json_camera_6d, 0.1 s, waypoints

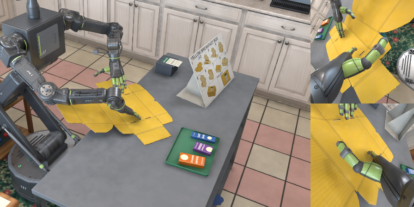R -172 103 1757, -20 87 44, 62 -24 75, 91, tips 116 43 47, 27 144 96, -1 155 100, -18 146 96, -38 123 85. L -245 -116 1992, -20 65 74, -33 -75 57, 92, tips 116 -43 47, 27 -143 97, 12 -157 97, -18 -143 99, -38 -123 85. Base. Camera 1946, 8 -81 -58
{"right": {"position": [-0.172, 0.103, 1.757], "rotation": [-0.757, -0.424, 0.497, 0.622, -0.238, 0.746], "gripper": 0.091, "thumb": [0.116, 0.043, 0.047], "index": [0.027, 0.144, 0.096], "middle": [-0.001, 0.155, 0.100], "ring": [-0.018, 0.146, 0.096], "little": [-0.038, 0.123, 0.085]}, "left": {"position": [-0.245, -0.116, 1.992], "rotation": [-0.922, 0.134, -0.362, -0.333, -0.752, 0.569], "gripper": 0.092, "thumb": [0.116, -0.043, 0.047], "index": [0.027, -0.143, 0.097], "middle": [0.012, -0.157, 0.097], "ring": [-0.018, -0.143, 0.099], "little": [-0.038, -0.123, 0.085]}, "base": [0.000, 0.000, 0.000]}

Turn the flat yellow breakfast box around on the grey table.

{"right": {"position": [-0.173, 0.110, 1.759], "rotation": [-0.743, -0.438, 0.506, 0.627, -0.192, 0.755], "gripper": 0.076, "thumb": [0.116, 0.043, 0.048], "index": [0.027, 0.144, 0.096], "middle": [-0.002, 0.146, 0.110], "ring": [-0.018, 0.148, 0.094], "little": [-0.038, 0.123, 0.085]}, "left": {"position": [-0.205, -0.096, 1.969], "rotation": [-0.930, 0.119, -0.347, -0.310, -0.761, 0.570], "gripper": 0.093, "thumb": [0.116, -0.043, 0.047], "index": [0.027, -0.143, 0.097], "middle": [0.005, -0.157, 0.098], "ring": [-0.019, -0.144, 0.098], "little": [-0.038, -0.123, 0.085]}, "base": [0.000, 0.000, 0.000]}
